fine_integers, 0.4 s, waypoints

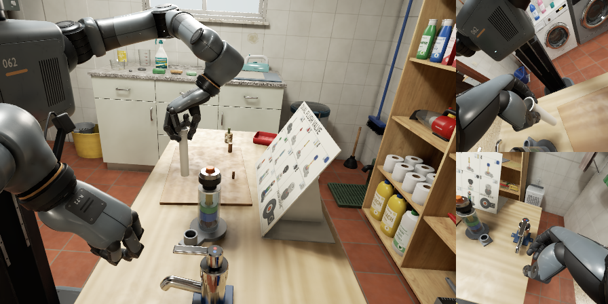R 409 -280 189, -16 36 -92, 97 -12 -21, 22, tips 17 28 124, 25 66 125, 6 66 125, -13 40 67. L 438 90 228, 0 -1 -100, 95 32 0, 15, tips 17 -30 123, 25 -62 125, 6 -61 123, -14 -43 56. Base. Camera 601 -622 520, -5 91 -42, 100 8 5
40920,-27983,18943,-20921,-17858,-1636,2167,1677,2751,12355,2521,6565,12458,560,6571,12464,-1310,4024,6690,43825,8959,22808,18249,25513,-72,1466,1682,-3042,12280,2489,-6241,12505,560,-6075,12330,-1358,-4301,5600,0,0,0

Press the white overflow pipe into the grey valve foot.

40918,-27969,18975,-20915,-17857,-1647,2182,1682,2776,12405,2562,6657,12466,560,6619,12506,-1329,4022,6701,44857,-885,21159,21006,23290,-112,40,1978,-5346,11490,2389,-4741,12005,560,-5175,11930,-1340,-4237,5655,-4,0,-4
